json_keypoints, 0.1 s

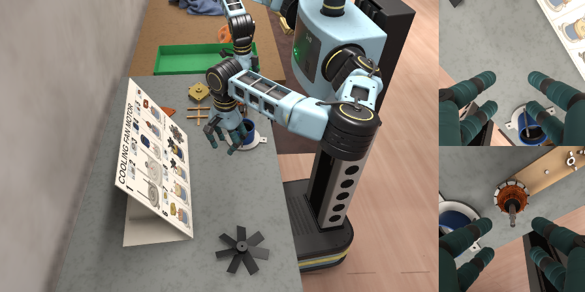R 280 -89 135, -8 6 -99, -64 -77 1, 39, tips 19 -28 131, 19 28 131, -19 28 131, -19 -28 131. L 411 237 186, 0 0 -100, 74 -67 0, 32, tips 19 24 131, 19 -24 131, -19 -24 131, -19 24 131. Base. Camera 528 922 866, -10 -70 -70, -98 17 -3
{"right": {"points": [289.4, -95.8, 254.5, 298.6, -65.9, 134.9, 260.5, -111.4, 135.3], "thumb": [18.5, -27.6, 130.9], "index": [18.6, 27.9, 131.3], "middle": [-18.6, 27.7, 131.3], "ring": [-18.6, -27.9, 130.9]}, "left": {"points": [410.8, 237.5, 306.0, 430.3, 219.6, 186.2, 391.9, 254.6, 185.9], "thumb": [18.6, 24.0, 131.3], "index": [18.6, -24.1, 131.3], "middle": [-18.6, -23.8, 131.2], "ring": [-18.6, 24.1, 131.3]}, "base": [0.0, 0.0, 0.000]}

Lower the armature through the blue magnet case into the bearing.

{"right": {"points": [296.9, -103.7, 212.0, 299.9, -68.1, 93.6, 261.6, -113.8, 93.9], "thumb": [18.6, -27.6, 130.9], "index": [18.6, 28.0, 131.2], "middle": [-18.6, 28.6, 131.2], "ring": [-18.6, -28.0, 130.8]}, "left": {"points": [411.2, 236.2, 306.1, 430.6, 218.5, 186.2, 392.3, 253.5, 186.0], "thumb": [18.6, 23.8, 130.6], "index": [18.6, -23.8, 131.4], "middle": [-18.6, -23.8, 131.4], "ring": [-18.6, 23.7, 131.4]}, "base": [0.0, 0.1, 0.000]}
